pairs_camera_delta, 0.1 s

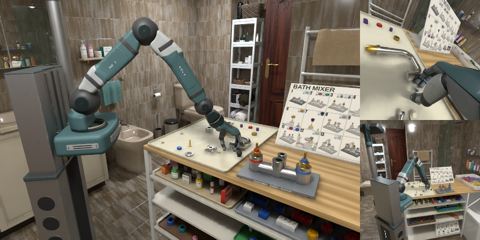R 218 122 1065, 4 90 43, 100 -1 -7, 25, tips 15 27 124, 24 67 126, 6 67 125. Base. Camera 1359, -4 -95 -31

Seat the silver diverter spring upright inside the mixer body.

position x=+0 y=+0 z=+0 rotation rx=-0.1 ry=+0.1 rz=+0.0 grip=-11 thumb thumb_x=+0 thumb_y=+6 thumb_z=+0 index index_x=+0 index_y=-6 index_z=+0 middle middle_x=+0 middle_y=-5 middle_z=+0 | base forward=+0 left=+0 turn_left=+0.0
